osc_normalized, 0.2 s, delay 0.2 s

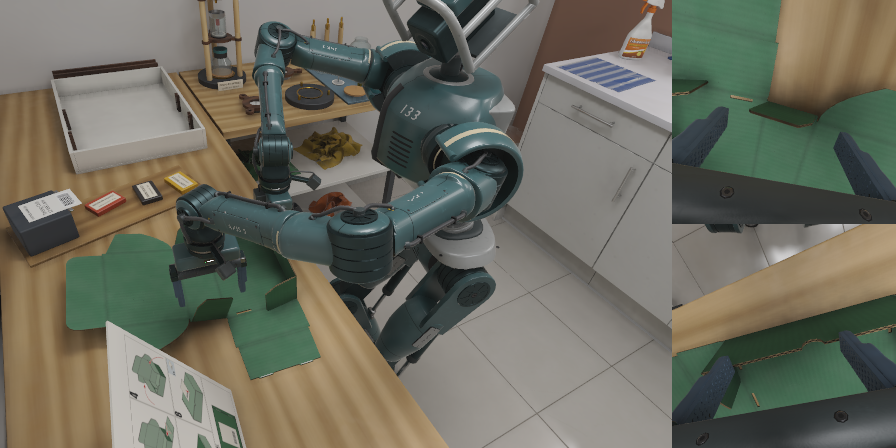R 379 24 908, 0 0 -100, -16 99 0, 104. L 519 208 918, 0 -1 -100, 98 19 0, 104. Base. Camera 453 849 1614, -19 -75 -64, -98 19 7

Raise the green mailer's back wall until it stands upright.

[0.000, 0.000, 0.000, 0.000, 0.000, 0.000, -0.90, 0.001, 0.001, -0.086, 0.000, 0.000, 0.000, -0.90, 0.000, 0.000, 0.000]
